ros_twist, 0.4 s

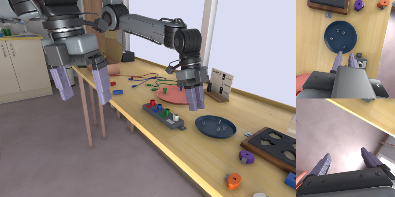R 386 39 164, 2 12 -99, 82 56 9, 94. L 424 372 63, 34 -1 -94, -3 -100 0, 22. Base. Camera 752 -43 312, -75 52 -41, 56 83 1

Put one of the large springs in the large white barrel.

right_twist: {linear: {x: 0.000, y: 0.000, z: 0.000}, angular: {x: 0.00, y: 0.00, z: 0.00}}
right_gripper: {position: 0.094}
left_twist: {linear: {x: 0.051, y: 0.018, z: -0.020}, angular: {x: -0.01, y: 0.00, z: 0.05}}
left_gripper: {position: 0.022}
cmd_vel: {linear: {x: 0.000, y: 0.000}, angular: {z: 0.000}}
